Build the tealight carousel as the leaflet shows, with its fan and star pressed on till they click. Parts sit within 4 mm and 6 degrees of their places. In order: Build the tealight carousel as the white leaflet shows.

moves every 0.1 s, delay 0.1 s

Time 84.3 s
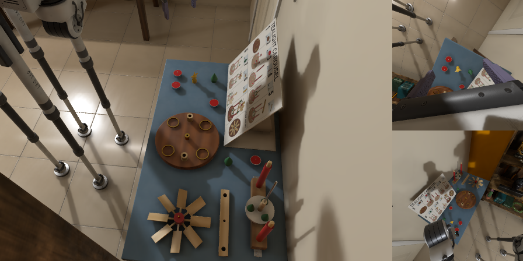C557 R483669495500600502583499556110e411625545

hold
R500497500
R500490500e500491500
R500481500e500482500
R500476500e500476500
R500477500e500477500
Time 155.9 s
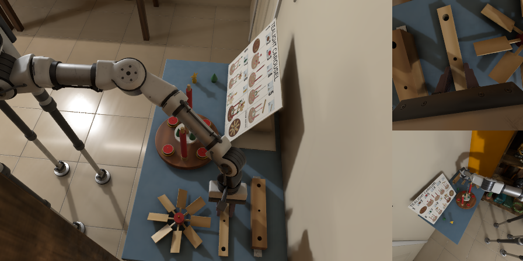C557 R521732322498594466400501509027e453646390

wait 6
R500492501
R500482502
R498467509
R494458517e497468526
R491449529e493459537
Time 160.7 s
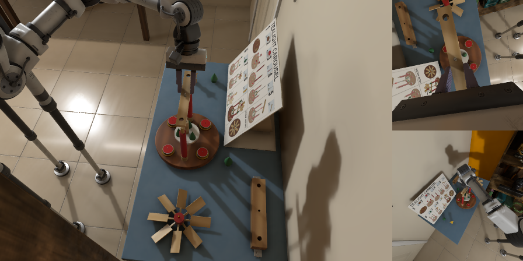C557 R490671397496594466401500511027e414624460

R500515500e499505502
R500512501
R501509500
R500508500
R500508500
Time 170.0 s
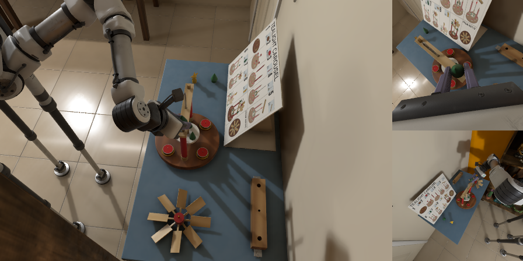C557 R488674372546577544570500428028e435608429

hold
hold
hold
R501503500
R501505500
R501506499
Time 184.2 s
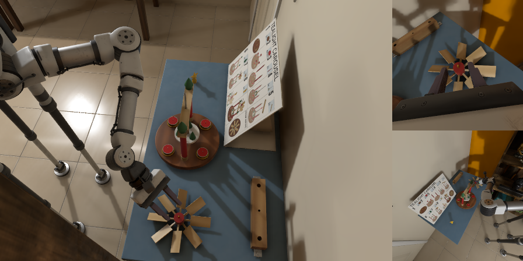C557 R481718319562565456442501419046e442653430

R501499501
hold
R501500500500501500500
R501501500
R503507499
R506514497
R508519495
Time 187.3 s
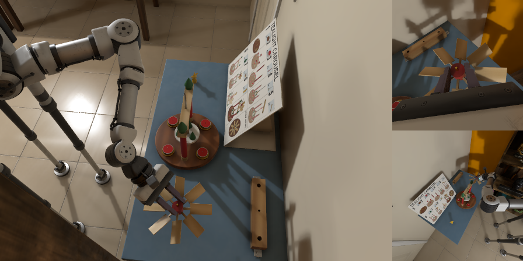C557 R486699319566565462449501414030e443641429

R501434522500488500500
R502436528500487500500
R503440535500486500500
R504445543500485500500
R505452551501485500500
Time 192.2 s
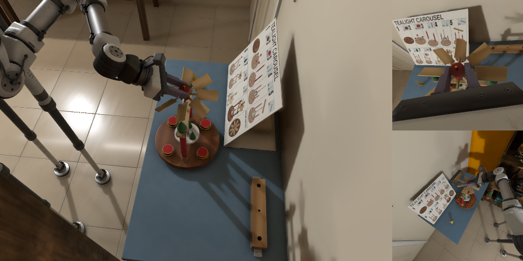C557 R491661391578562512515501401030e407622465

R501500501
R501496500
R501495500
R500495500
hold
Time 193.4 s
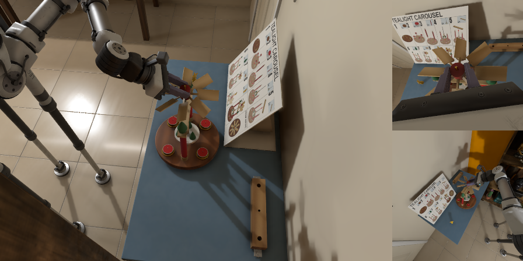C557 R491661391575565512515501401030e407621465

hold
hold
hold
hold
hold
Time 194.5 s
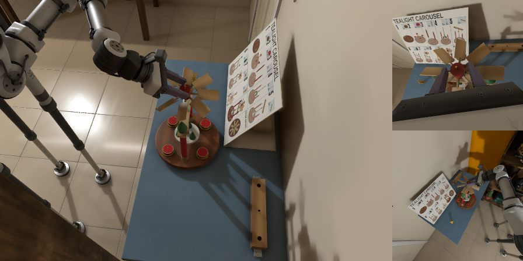C557 R488656392575565513515501401045e404618465

R487478536500492499500
R491487555500490498497
R496500566500489498500
R500513568501488498500e459514517
R503526564501488499500
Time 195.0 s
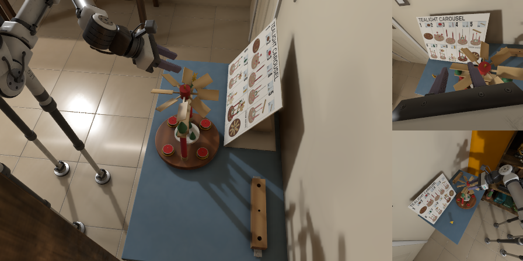C557 R484651414574563523529500404044e385620473

R505535559500489500500
R505544552500490500500
R506550547500491500500
R505555541500491501500
R505558537499491501500
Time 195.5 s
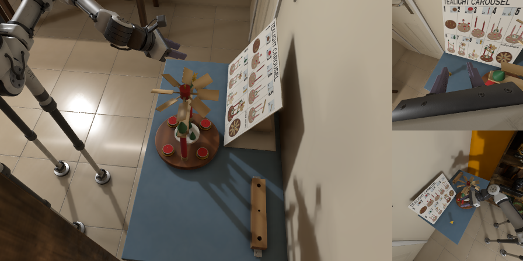C557 R486671442569562536546501411042e376634478

R504560532499492501500
R504562529499493501500
R505563525499493501500
R507563523499494501500
R509558519500495501500
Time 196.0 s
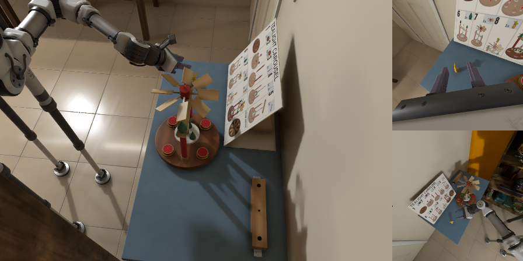C557 R488702457563564544557500418042e377652478

R509550517500496501500
R508536511
R507523508500499500500
R504511504
hold
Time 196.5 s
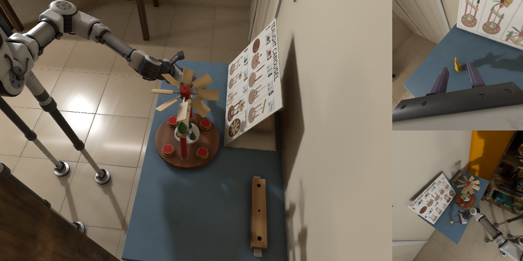C557 R492722464560565547561501421042e380661476

hold
hold
hold
R503506503
R506512505
R508517506
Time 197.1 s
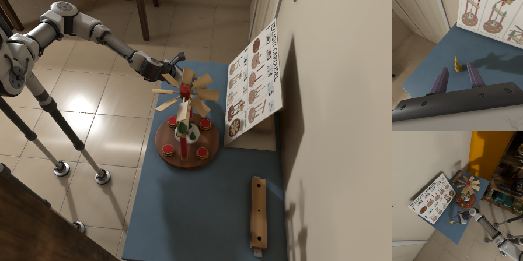C557 R493724465560565547561501421042e381662476

R507517506
R506516505
R505513504
R503507503
hold
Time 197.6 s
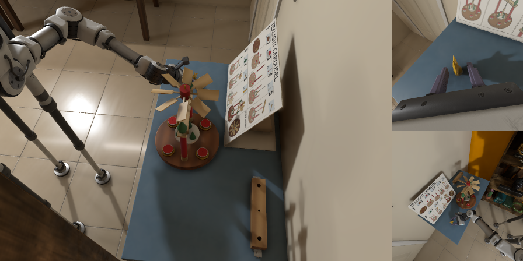C557 R496731467560565547561501421042e383666474

hold
R500500500500499500467
hold
hold
hold
hold
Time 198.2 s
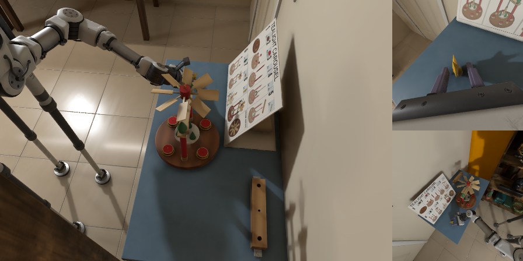C557 R496731467559565548562501421026e383666474

hold
hold
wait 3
R500493500
R500483500500501500500
R500470498
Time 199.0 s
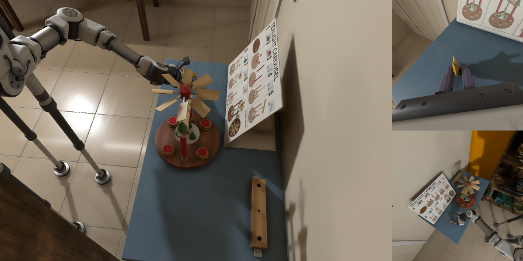C557 R496727467560565547561501421019e383664475

R499460496500502500500
R498448490500504500500
R497440485500505500500
R496436479500506500500
R496436475500506500500
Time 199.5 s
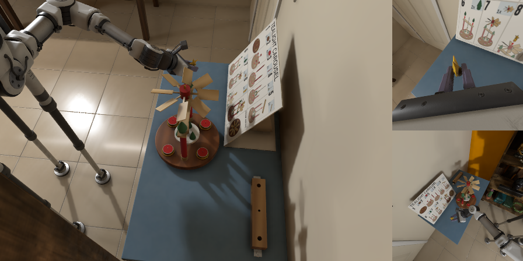C557 R495699460563565542555501416019e380648478

R497438471500507500500
R497440468500508500500
R497442464500509500500
R497444460500509500500
R497448455500510500500
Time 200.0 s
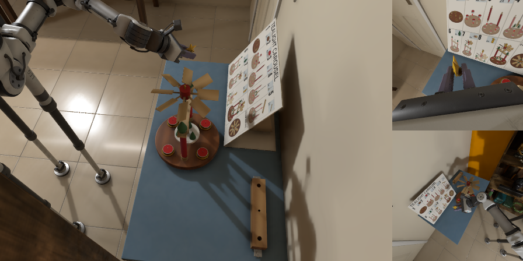C557 R494672444568565534544501410019e381631477

R497452450500511500500
R497458445500512500500e514474491
R498463441500512500500e520476489
R497470437500513500500e523480488
R497477436499513500500e527484486
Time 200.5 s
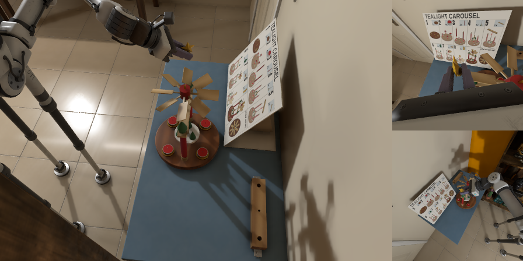C557 R492652416574565520525501403019e389618472

R496487439499512500500e527488486
R496494445500511500500e527492486
R497502460500509500500e520497490
R498505475500506500500
R499505489
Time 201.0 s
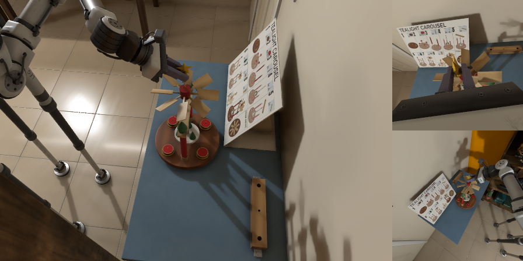C557 R491649392576565507508501400019e400614466

hold
R500501500500501500500
hold
hold
hold
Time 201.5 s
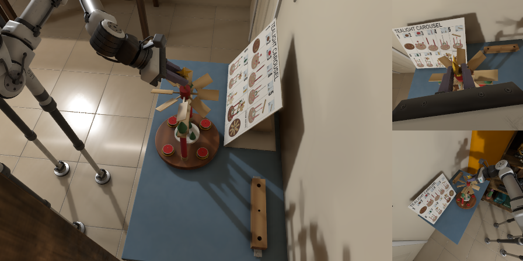C557 R491650392576565506507500400019e401615466

R501502500
R501504499
R501505499
R500505500
R500503500
hold
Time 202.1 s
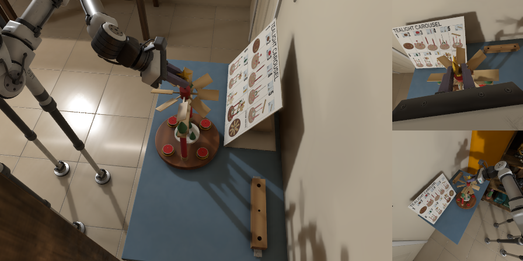C557 R491652392576565506507501400019e401616466

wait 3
R500501500
R500504500
R500506500
R500506500
R500505500
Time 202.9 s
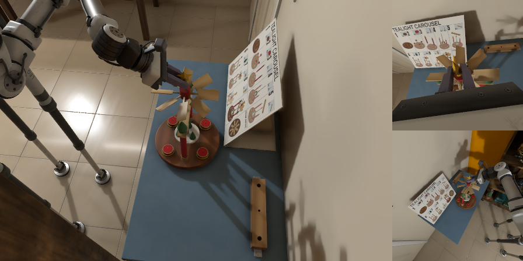C557 R491653392576565506507500400019e402617466

R500506500
R500507500
hold
hold
hold
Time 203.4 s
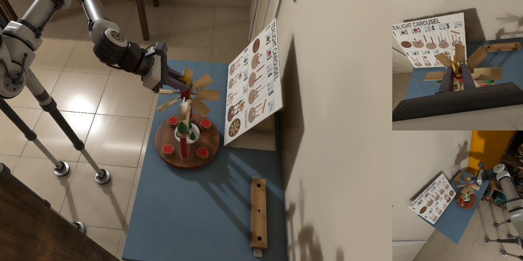C557 R491656392576565506507500400019e402618466

hold
R500504500
R500507500
R500509500
R500511501
R500512501
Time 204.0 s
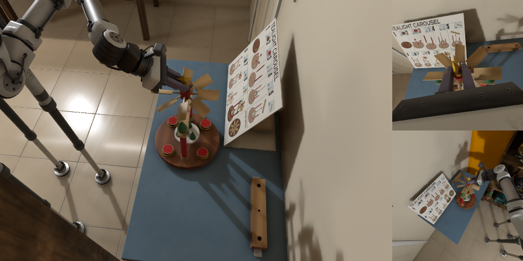C557 R491656392577563506507500400020e402618466

hold
R501510500
hold
R501506500
R501502501
R501498501
R501495501
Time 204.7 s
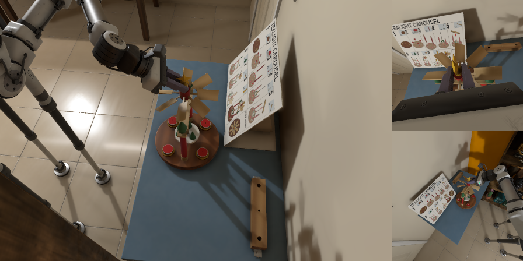C557 R491657392576564506507500400019e402619466

R500494500
hold
hold
hold
R500503500
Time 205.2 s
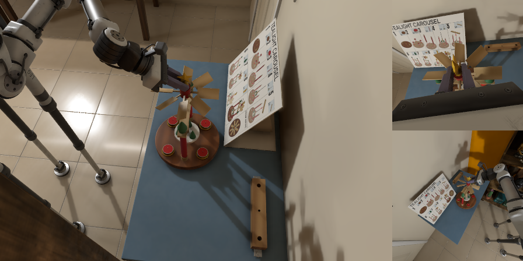C557 R491655392576565506507500400019e402618466

R500505500500500500517
hold
hold
R499500500
hold
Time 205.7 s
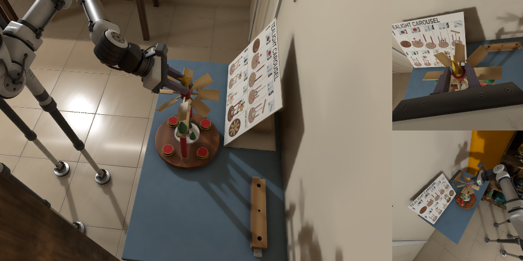C557 R491656392576565506507500400036e402618466

hold
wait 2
R500499500
R497494500
R493487500
R488479499
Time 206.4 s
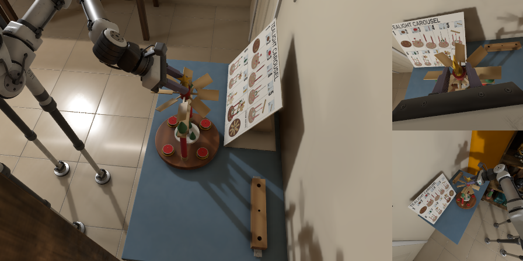C557 R490654392576565506507500400036e401617467

R483474499e487485500
R474472498500499500500e482482502
R466473498
R460479496
R461486497
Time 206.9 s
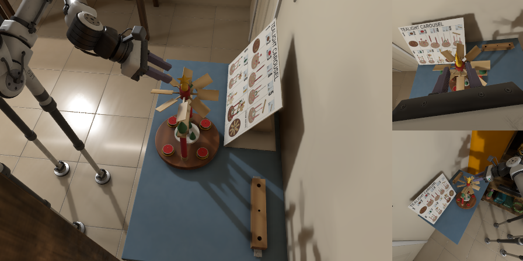C557 R476641390576565506508500400036e392610468

R468492498
R478496500
R489499500
hold
hold
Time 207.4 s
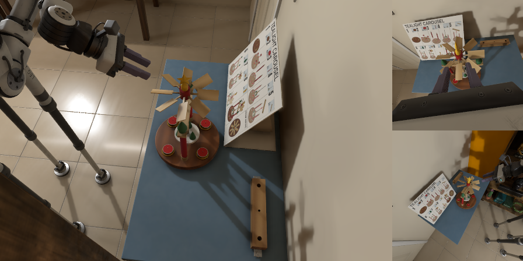C557 R466639390576565506508500400036e388610469

hold
hold
hold
hold
hold
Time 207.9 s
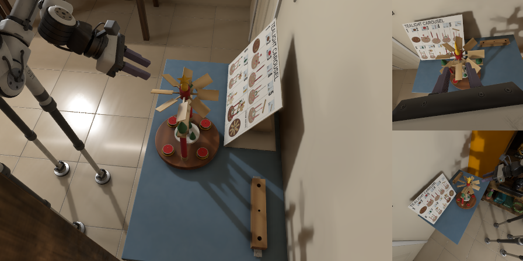C557 R466639390576565506508500400036e388610469

hold
hold
hold
hold
hold
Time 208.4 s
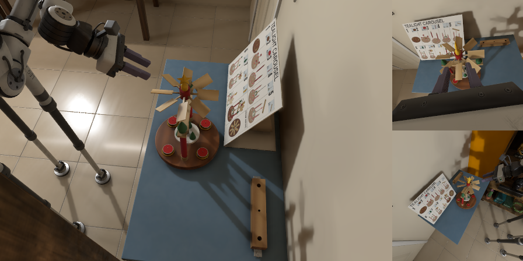C557 R466639390576565506508500400036e388610469

done
